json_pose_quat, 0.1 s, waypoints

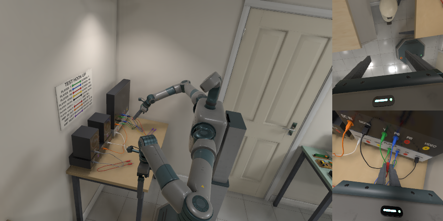R 651 -501 928, 53 11 -84, 19 -98 -1, 10. L 332 420 1116, 0 0 -100, 0 -100 0, 128. Base. Camera 209 1126 1918, 8 -88 -46, -98 -16 13
{"right": {"position": [0.651, -0.501, 0.928], "rotation": [0.033, -0.954, -0.089, -0.283], "gripper": 0.010}, "left": {"position": [0.332, 0.420, 1.116], "rotation": [0.000, 1.000, 0.000, -0.001], "gripper": 0.128}, "base": [0.000, 0.000, 0.000]}

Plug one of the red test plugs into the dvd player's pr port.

{"right": {"position": [0.680, -0.556, 0.910], "rotation": [0.006, -0.958, -0.014, -0.285], "gripper": 0.000}}
